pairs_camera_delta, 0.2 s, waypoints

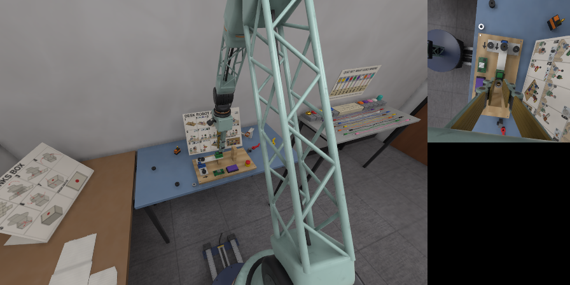R 43 27 965, 0 75 66, -32 -62 71, 22. Base. Camera 826, 0 -75 -66

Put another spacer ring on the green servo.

position x=+0 y=+7 z=+6 rotation rx=+0.1 ry=+0.0 rz=+0.0 grip=-22 | base forward=+0 left=+0 turn_left=+0.0
